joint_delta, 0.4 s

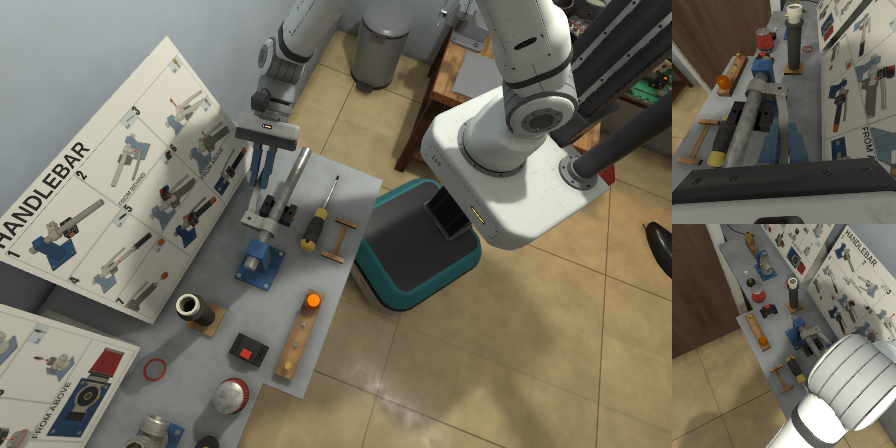R joints 37 39 115 -103 -56 -149, 562 -157 104, 55 59 -59, 74 -67 1, 11. Torso joints 497. Camera 685 174 745, -30 -26 -92, -85 52 13

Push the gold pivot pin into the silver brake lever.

R500500500500499500511
